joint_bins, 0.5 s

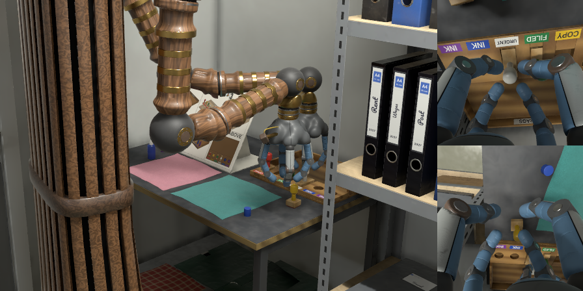R joints -2 -10 -10 113 -2 -104 -52, 450 -149 128, 0 0 -100, 44 90 0, 47, tips 0 -34 179, 33 0 179, 0 34 179, -34 0 179. L joints -18 19 -9 74 3 -91 -12, 629 -9 84, 2 -1 -100, -78 62 -2, 39, tips 0 30 178, 28 0 178, 0 -28 178, -29 0 178. Torso joints 604. Base. Camera -583 -1586 841, 46 82 -33, 87 -49 1

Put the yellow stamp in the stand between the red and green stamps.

126 138 125 116 129 129 134 62 128 128 128 128 128 128 128 128 128 128 128 128 148 82 138 210 133 100 105 69 128 128 128 128 128 128 128 128 128 128 128 128 128 128 128 128
